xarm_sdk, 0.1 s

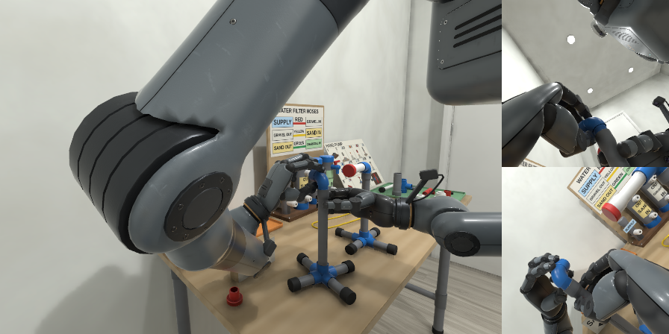R 328 188 186, -17 99 0, 99 17 0, 14, tips 17 31 123, 25 61 124, 6 61 124, -14 61 121. L 341 205 242, 38 -93 -1, 6 3 -100, 18, tips 16 -30 123, 25 -63 124, 6 -64 125, -13 -42 57. Camera -173 343 351, 99 1 -16, 1 -100 -4
right.set_servo_cartesian([328.5, 188.0, 185.9, 134.5, -89.7, 145.2])
right.set_gripper_position(120)
right.move_thumb(17.3, 30.9, 122.9)
right.move_index(24.7, 60.7, 124.4)
right.move_middle(5.6, 61.2, 124.3)
right.move_ring(-13.8, 60.9, 120.6)
left.set_servo_cartesian([341.4, 205.4, 242.3, -90.3, 3.8, -157.7])
left.set_gripper_position(156)
left.move_thumb(16.3, -29.5, 123.1)
left.move_index(25.0, -62.9, 124.4)
left.move_middle(5.6, -64.4, 124.8)
left.move_ring(-13.5, -42.1, 57.2)

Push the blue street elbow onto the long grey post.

right.set_servo_cartesian([328.5, 187.9, 182.8, 213.3, -89.5, 66.4])
right.set_gripper_position(0)
right.move_thumb(24.6, 75.0, 98.8)
right.move_index(22.7, 34.4, 112.1)
right.move_middle(5.6, 47.8, 118.2)
right.move_ring(-12.8, 53.8, 118.4)
left.set_servo_cartesian([341.3, 205.5, 238.9, -90.3, 3.7, -157.7])
left.set_gripper_position(24)
left.move_thumb(23.5, -73.4, 99.0)
left.move_index(23.0, -38.0, 113.4)
left.move_middle(5.6, -39.5, 111.8)
left.move_ring(-13.3, -41.3, 57.8)
